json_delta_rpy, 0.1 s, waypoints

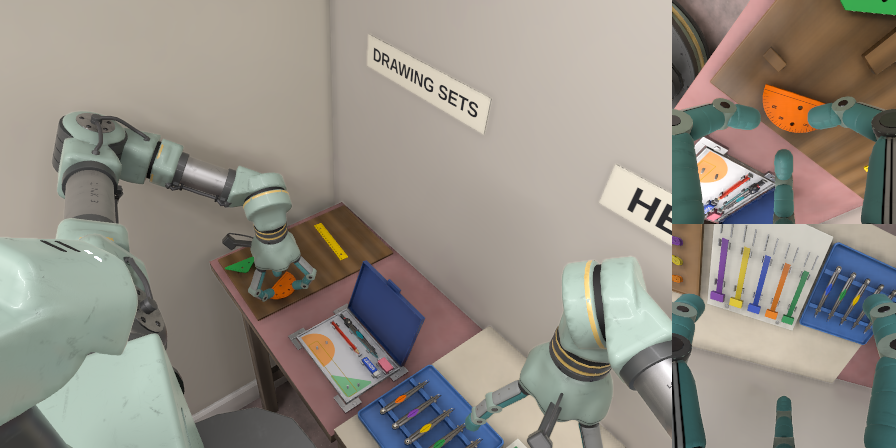R 482 9 895, 0 0 -100, 0 100 0, 142, tips 0 -82 147, 71 41 147, -71 41 147. L 310 516 712, 4 1 -100, 8 100 2, 45, tips 0 31 133, 26 -15 132, -26 -15 133. Base. Camera 139 -168 1505, 29 68 -67, 91 -41 -2

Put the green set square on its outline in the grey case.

{"right": {"position": {"x": 0.1, "y": 0.0, "z": -0.1}}, "left": {"position": {"x": -29.7, "y": 63.2, "z": 0.4}, "rotation": {"roll": -0.9, "pitch": 1.3, "yaw": 7.0}, "thumb": {"thumb_x": 0.0, "thumb_y": -0.2, "thumb_z": 0.0}, "index": {"index_x": 0.1, "index_y": -0.1, "index_z": -0.1}, "middle": {"middle_x": -0.3, "middle_y": 0.0, "middle_z": 0.0}}, "base": {"forward": 0.1, "left": 0.6, "turn_left": 0.0}}
